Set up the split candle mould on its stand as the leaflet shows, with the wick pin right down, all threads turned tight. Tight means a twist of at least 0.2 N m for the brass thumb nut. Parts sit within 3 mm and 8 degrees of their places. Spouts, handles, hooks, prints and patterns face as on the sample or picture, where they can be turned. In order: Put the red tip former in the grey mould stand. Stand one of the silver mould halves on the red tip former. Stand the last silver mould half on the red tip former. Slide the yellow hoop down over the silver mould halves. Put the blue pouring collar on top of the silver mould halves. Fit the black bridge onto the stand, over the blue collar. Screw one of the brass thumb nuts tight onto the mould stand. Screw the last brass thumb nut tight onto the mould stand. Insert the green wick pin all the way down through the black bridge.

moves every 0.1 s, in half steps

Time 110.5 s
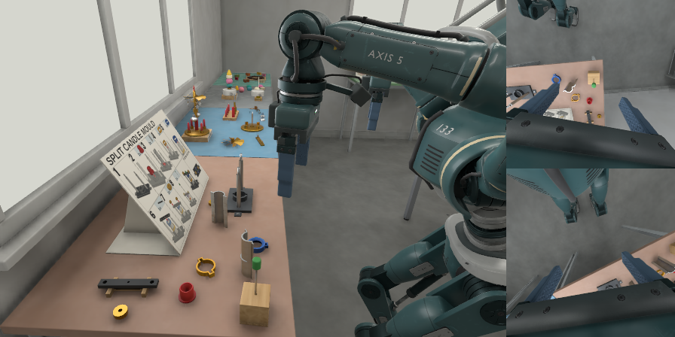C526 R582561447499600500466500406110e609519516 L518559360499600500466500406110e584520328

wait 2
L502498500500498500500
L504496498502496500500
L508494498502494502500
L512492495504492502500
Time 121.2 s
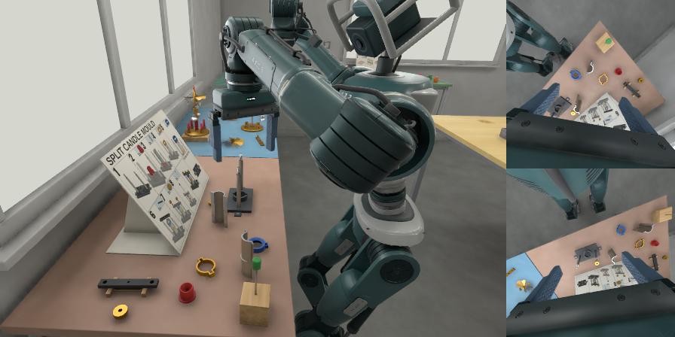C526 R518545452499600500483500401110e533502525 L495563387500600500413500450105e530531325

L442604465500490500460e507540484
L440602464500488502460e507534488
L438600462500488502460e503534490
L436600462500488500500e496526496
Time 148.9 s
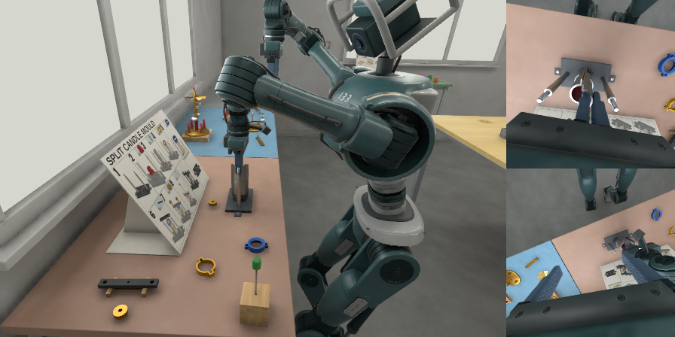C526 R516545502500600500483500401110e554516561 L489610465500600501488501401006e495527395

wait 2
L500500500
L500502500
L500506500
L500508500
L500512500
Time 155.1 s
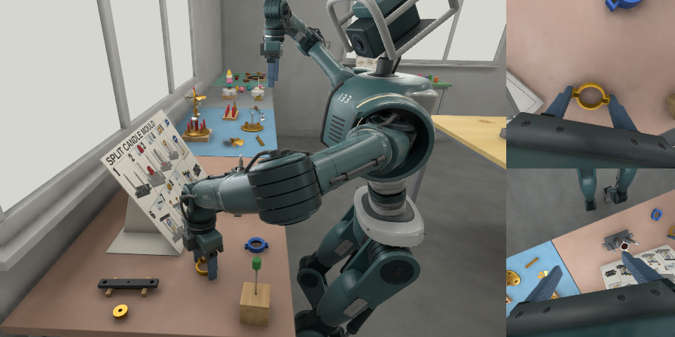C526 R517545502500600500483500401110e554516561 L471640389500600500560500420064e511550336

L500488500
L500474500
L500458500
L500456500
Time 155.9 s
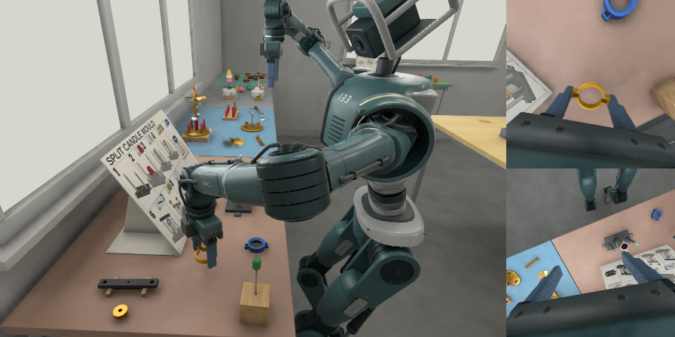C526 R517545502500600500483500401110e554516561 L471630389500600500560500420064e514547333

hold
hold
L500490502
L500478506500502500500
L503460520500510500500e496478506
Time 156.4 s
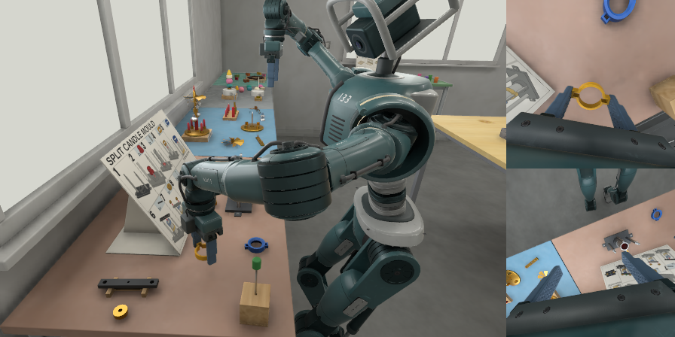C526 R517545502500600500483500401110e554516561 L471627390500600500560500420064e514547333

L508450536500522500500
L513444557498542500500
L518444573500558500500
L517446581500568500500
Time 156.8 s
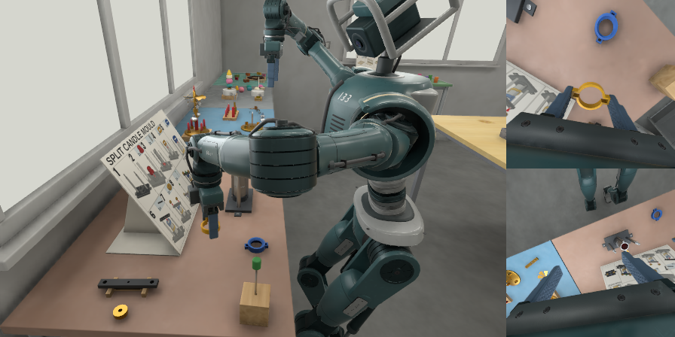C526 R516545502500600500483500401110e554516561 L475616402500600500531500405064e510541338

L517454579500570498500e467472546
L517462575500572498500e467474550
L516466573500572500500e471478548
L516470571500572500500e473482548
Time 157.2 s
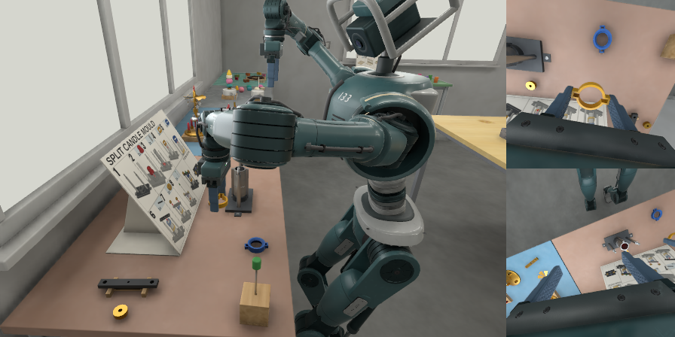C526 R517545502500600500483500401110e554516561 L478608418500600499479499402064e504536348

L514470569500572500500
L514470567500572498500
L514472567500572498500
L514474571502572498500
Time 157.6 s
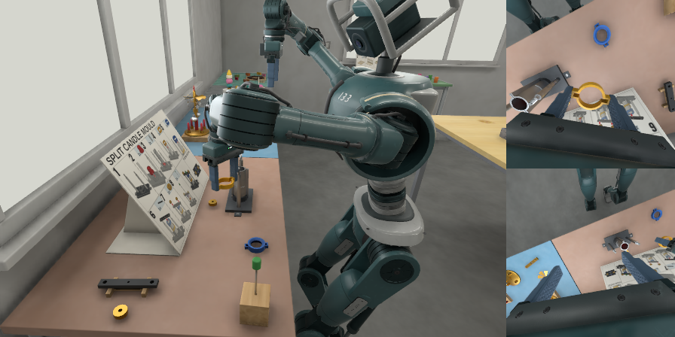C526 R517545502500600500483500401110e554516561 L481602432500600499433499426064e499534359

L514474573502572500500e480488561
L515474577500572500500e482484565
L517474583500572500500
L520478591500572500500
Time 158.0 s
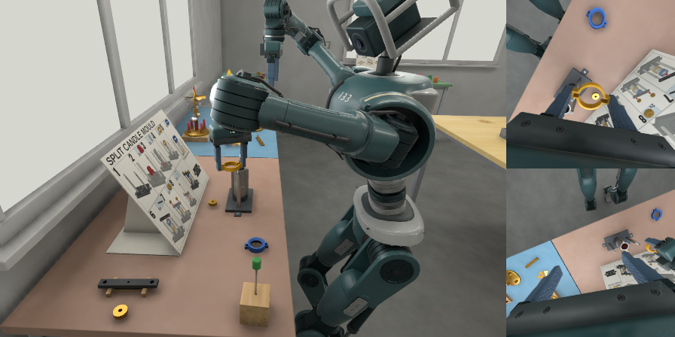C526 R517545502500600500483500401110e554515561 L485596449500600499405500469064e494531373

L520484597500568500500
L520498593500552500500e491502589
L517516581502534500500
L511538555502518502500
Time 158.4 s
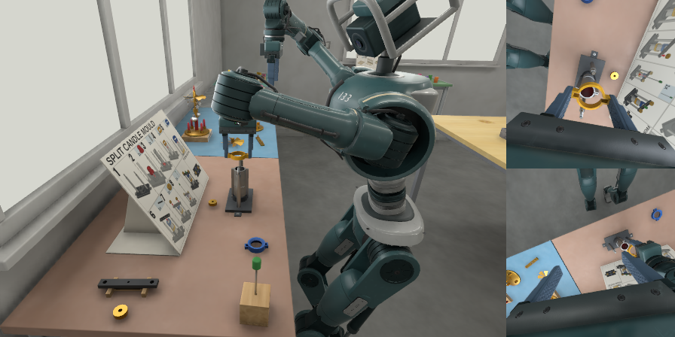C526 R517545502500600500483500401110e554516561 L489597467500600499400500502064e492532391

L506550532
L503546514
L500530504
L500514500
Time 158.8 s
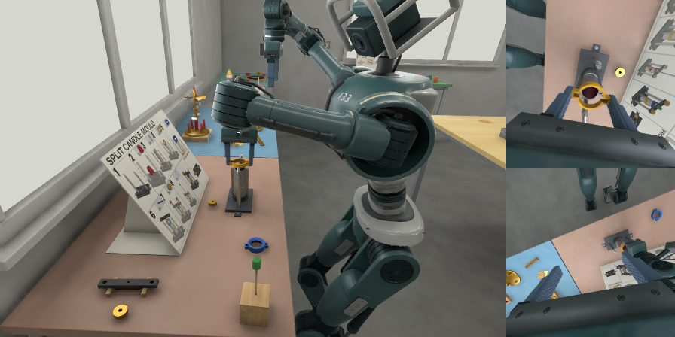C526 R516545502500600500483500401110e554516561 L489605470499600500400499503064e492537396

hold
hold
L500506500
L502510500500500498500
L502512502
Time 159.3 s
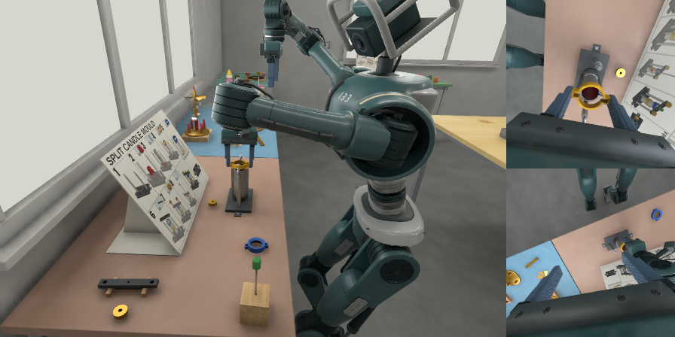C526 R517545502500600500483500401110e554516561 L490606469499600500400499503064e491538396

L500510502
L500506500
hold
hold
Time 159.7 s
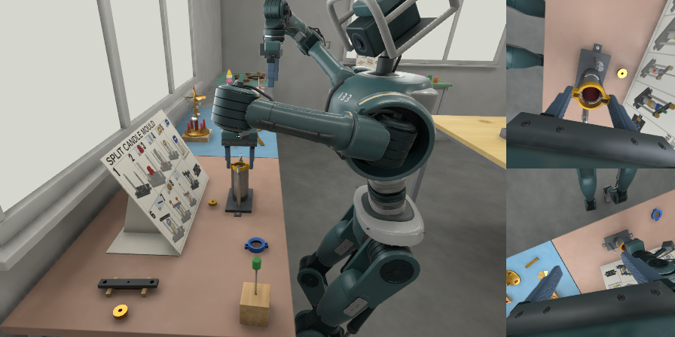C526 R517545502500600500483500401110e554516561 L490608470500600500400500503064e491539396

L500500500
L500502500
L500506500
L500508500
L500508500
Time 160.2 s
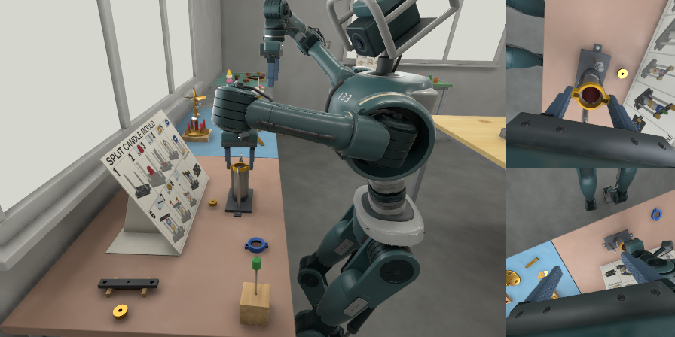C526 R517545502500600500483500401110e554516561 L490609470500600500400500503064e491540396

L500508500
hold
hold
hold
L500512500
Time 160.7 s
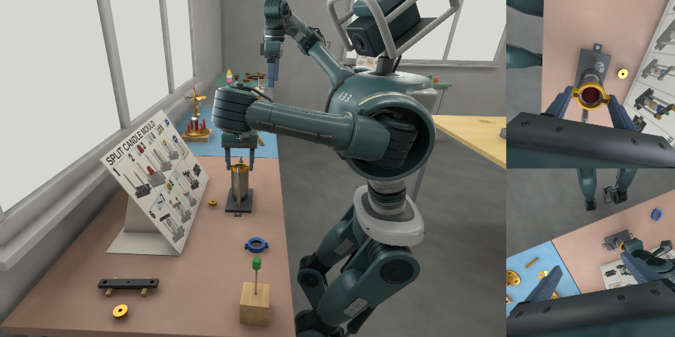C526 R517545502500600500483500401110e554516561 L490609470500600500400500503064e491540396

L500522500e500502506
L500536498e498512508
L500544500
L500548500
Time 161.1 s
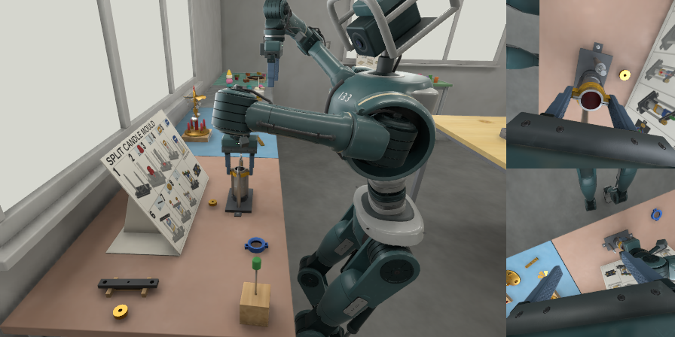C526 R517544502500600500483500401110e554515561 L490615470500600500400500503064e491542397

L500546500
L500538500
L500534498
L500528500
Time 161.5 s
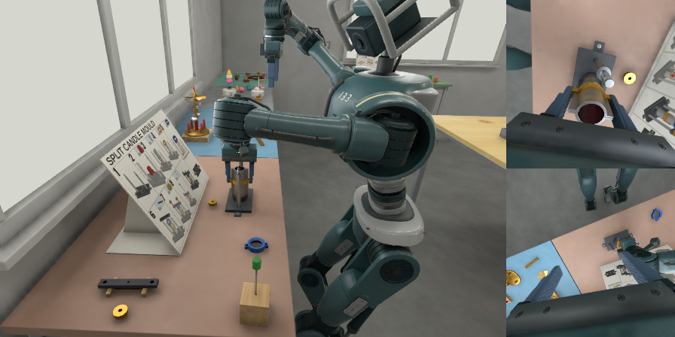C526 R517545502500600500483500401110e554515561 L490622470500600500400500503064e491546398

L500526500
L500524500
L500528500
L500530500
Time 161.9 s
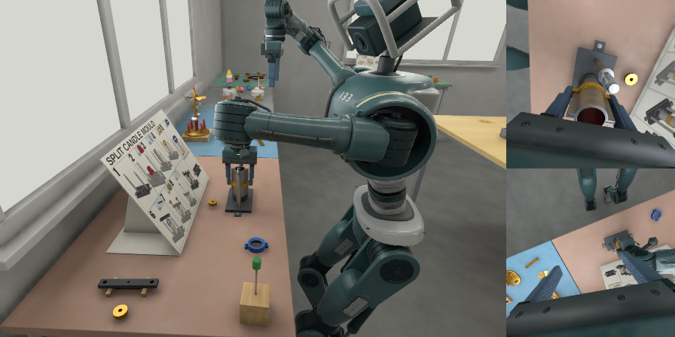C526 R517544502500600500483500401110e554515561 L490623470499600499400499503064e490547398

R496502502500500500500
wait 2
L500516500
L500504500500502498512
L500502500
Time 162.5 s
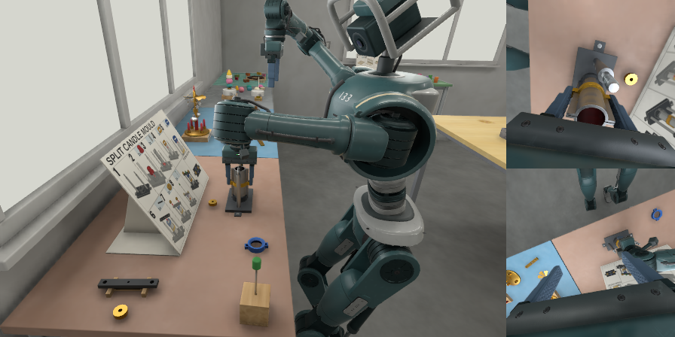C526 R517545502500600500483500401110e554516562 L490623470500600499400500503067e490547398

L500502500500500500500
hold
L500496500
L500490500e502484500
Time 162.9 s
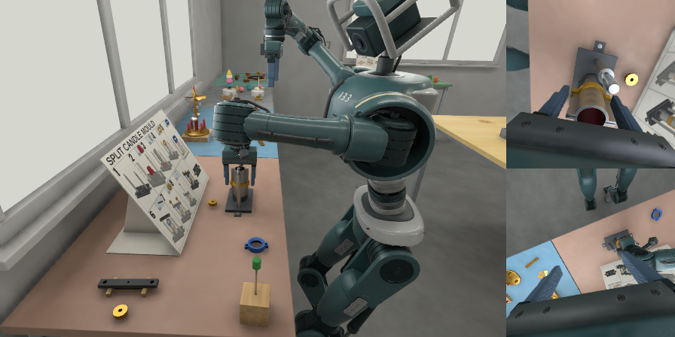C526 R517545502500600500483500401110e554515561 L490624470500600499400500503076e490548398

L500478500e502478498
R500500500 L502458500
L500440498
L500436496
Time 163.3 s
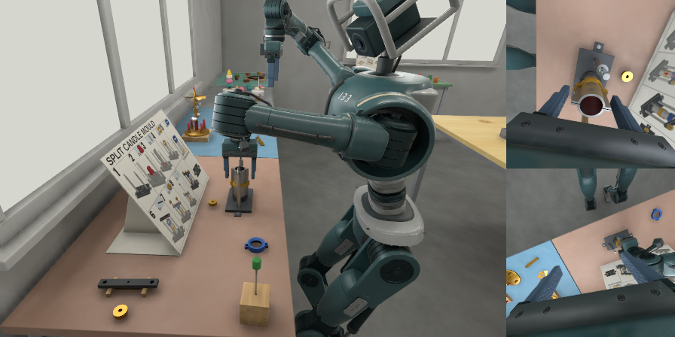C526 R517545502500600500483500401110e554516561 L490616470500600499400500503076e491542397

L501440490
L506462468
L509490445500498500500
L511518421500496500500e502498428
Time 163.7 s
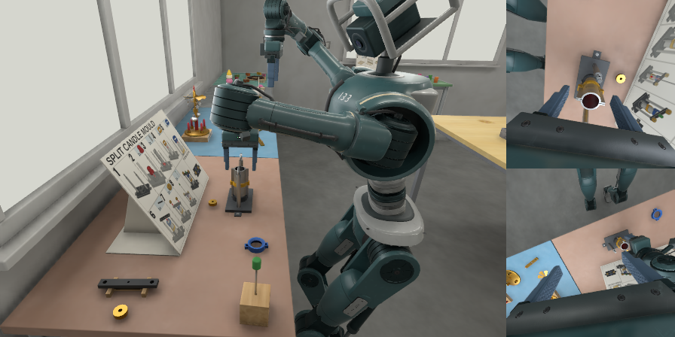C526 R517545502500600500483500401110e554516561 L491607464500600499400500503076e491538390

L514536407500494500508e505504416
L520544397500492498500e510510405
L524548392500490498500
L527548388500488500500
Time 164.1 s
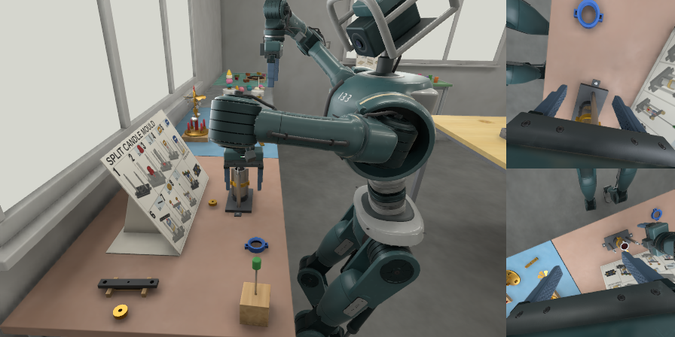C526 R517545502500600500483500401110e554516561 L494616443500600500400500497084e493540371

L529544390500490500500
L530542392498492498500
L530540398498492498500e545516411
L527536414
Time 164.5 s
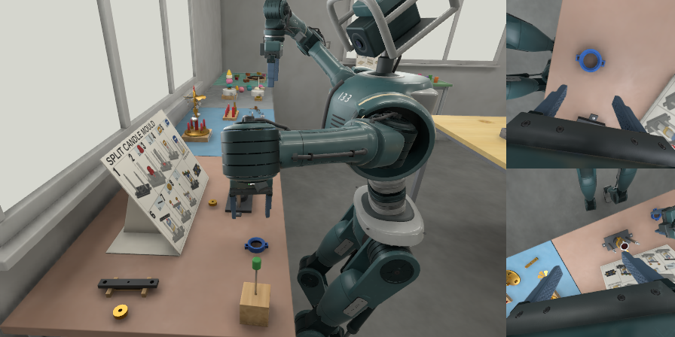C526 R516545502500600500483500401110e554516561 L500625420500600500400500491084e501544350

L520532435500498500500
L512528461
L507522480
L504512494
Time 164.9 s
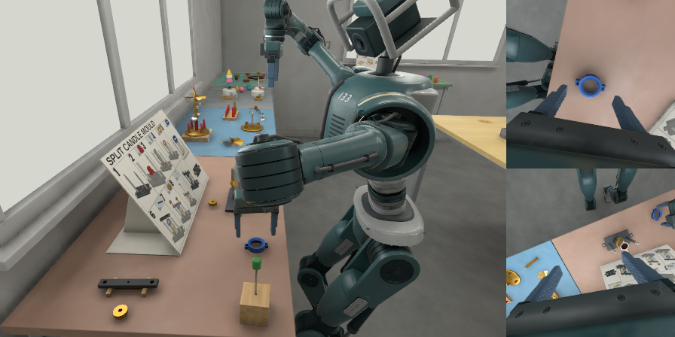C526 R517545502500600500483500401110e554516561 L503630411500600500401500490084e507547341

hold
hold
hold
L500510500
L500520500
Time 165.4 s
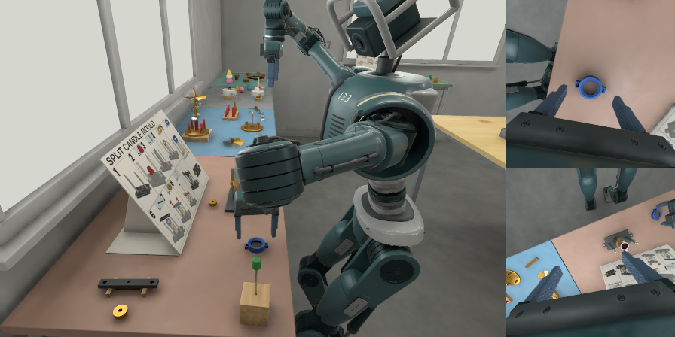C526 R517545502500600500483500401110e554516561 L503632411500600500401500490084e506548342

L500534498500498500500
L500540500
L500536500
L500526500
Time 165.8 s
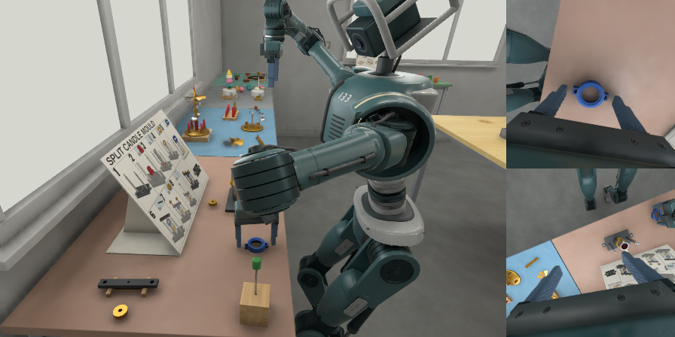C526 R516545502500600500483500401110e554516561 L503639410500600499401500489084e505552343

hold
L500504500
hold
L500502500500500500474
hold
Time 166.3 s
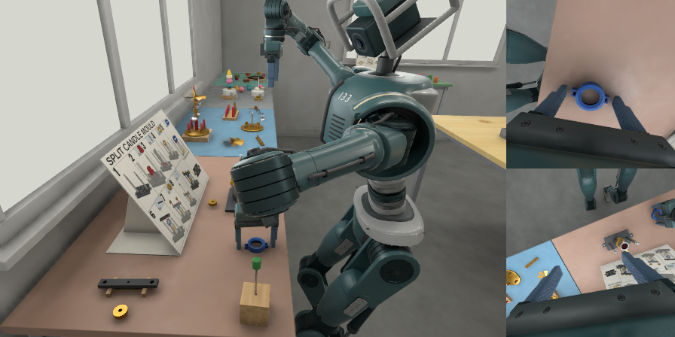C526 R517545502500600500483500401110e554516561 L503640410500600500401500489084e505553343

hold
hold
hold
hold
hold
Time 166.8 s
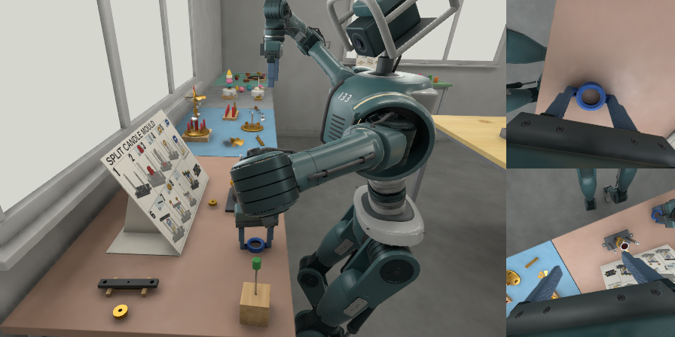C526 R517545502500600500483500401110e554516561 L503640410500600500401500489064e505553343

L502494500
L502482500
L500466500e506478492
L500456500e506472496
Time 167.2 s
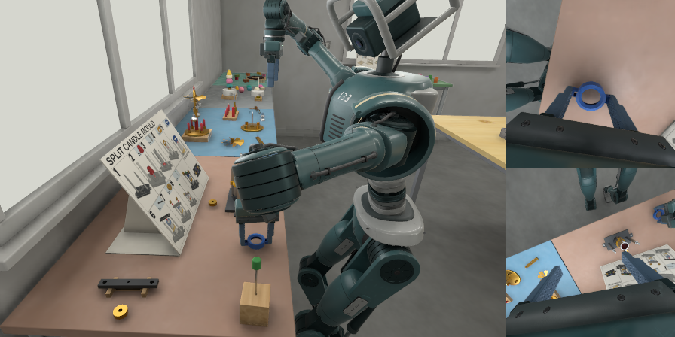C526 R517545502500600500483500401110e554515561 L503636410500600500401500489064e506551342

L500460500
L500472500
L500486500
hold
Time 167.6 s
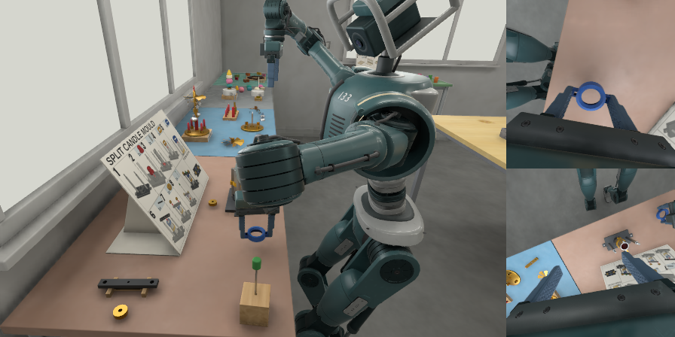C526 R517545502500600500483500401110e554515562 L503631410500600500401500489064e507547341

hold
hold
L498490502
L498478506
L493458516
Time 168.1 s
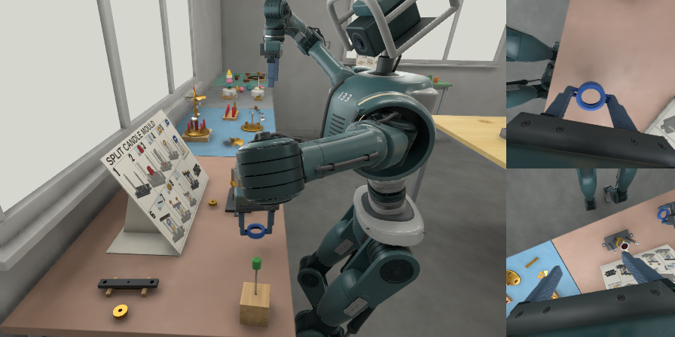C526 R517545502500600500483500401110e554515562 L503628411500600500401500489064e507546341

L488444531
L481428551
L478420569500502500500e469452558
L473418584500506500500
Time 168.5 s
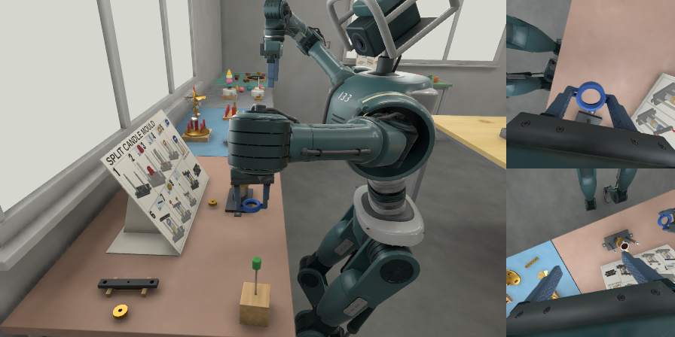C526 R516545502500600500483500401110e554516561 L499612423500600500401500490064e503539349

L472424594500510500500
L472432600500510500500
L472440606500510500500
L475452612500512500500e476474608
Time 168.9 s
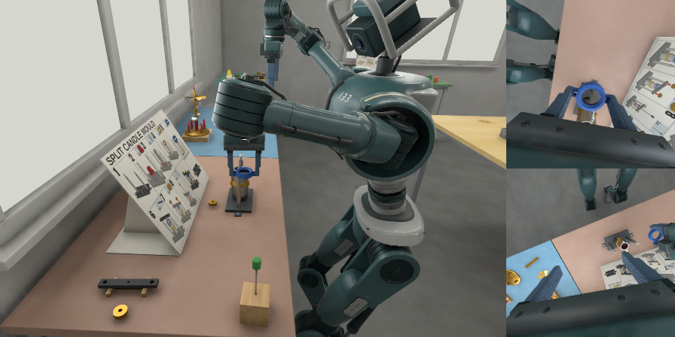C526 R517545502500600500483500401110e554516561 L494598444500600499400500497064e496532368

L477468616500510500500e483480611
L479490613500508500500
L484514603500506500500
L488536573502504502500
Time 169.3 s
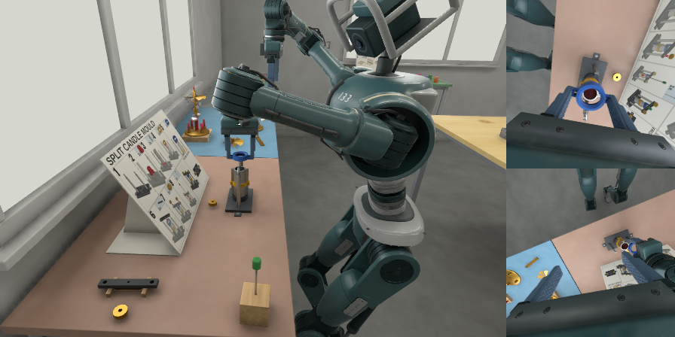C526 R517545502500600500483500401110e554516561 L490598467501600498400501503064e493531391

L492550541
L497546514
L498532504
L498516500
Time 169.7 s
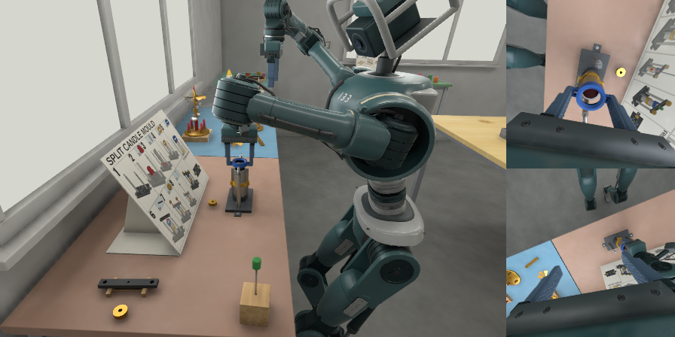C526 R516545502500600500483500401110e554516561 L490606470500600499400500503064e492536397

hold
hold
hold
L502504500
L502508500
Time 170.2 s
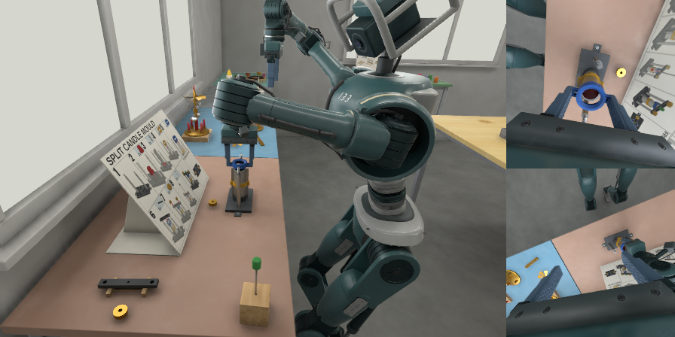C526 R517545502500600500483500401110e554516561 L490606470500600499400500503064e492536397

L502510500
L500508500
hold
L500502500
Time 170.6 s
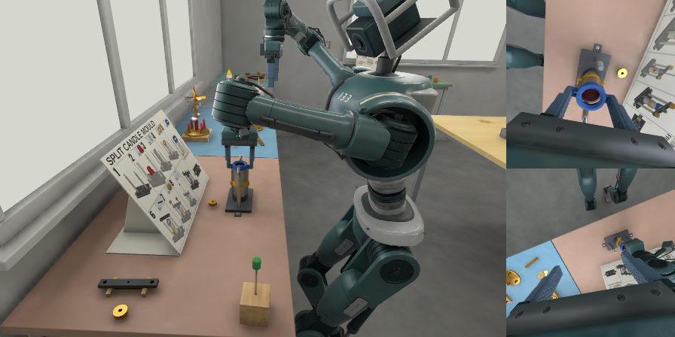C526 R517545502500600500483500401110e554516561 L490608470500600499400500503064e492537397

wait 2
L498502500
hold
L500506500
L500508500e500498502
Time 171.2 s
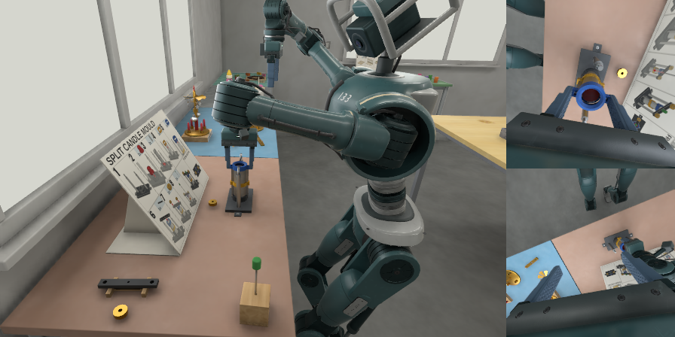C526 R517545502500600500483500401110e554516561 L490608470500600499400500503064e492538397

L500508500e500498504
L500508500e500500502
hold
hold
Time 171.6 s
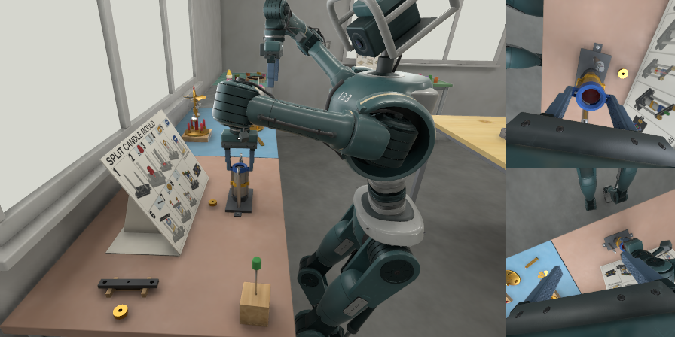C526 R517545502500600500483500401110e554516561 L490610470500600499400500503064e492538397

hold
L500506500
L500512500
L500518500
L500520500
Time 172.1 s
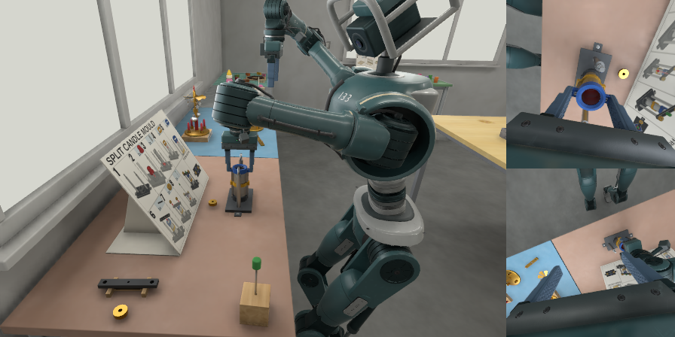C526 R517545502500600500483500401110e554516561 L490611470500600500400500503064e492538397

L500524498
L500528498
L500530498
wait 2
L500516498
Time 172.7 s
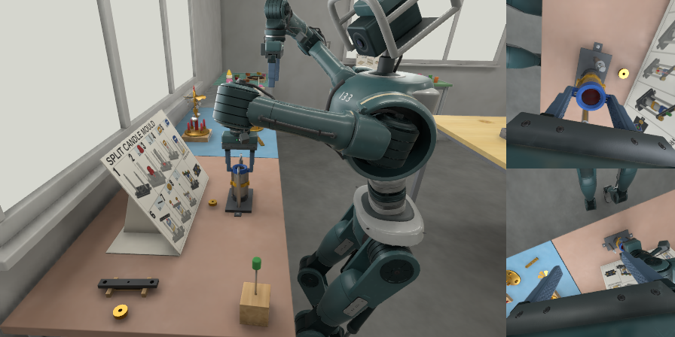C526 R517545502500600500483500401110e554516562 L490611470499600500400499503064e491539398

L500506500500500498512
L500504500
hold
L502498500
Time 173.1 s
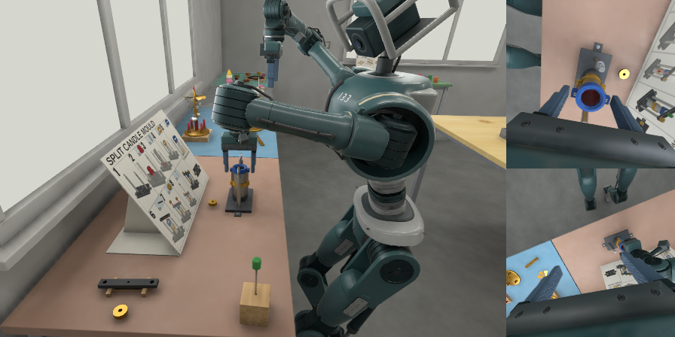C526 R516545502500600500483500401110e554516561 L490612470500600499400500503076e491539397

L502496500
L500488500
L498476498
L496456494
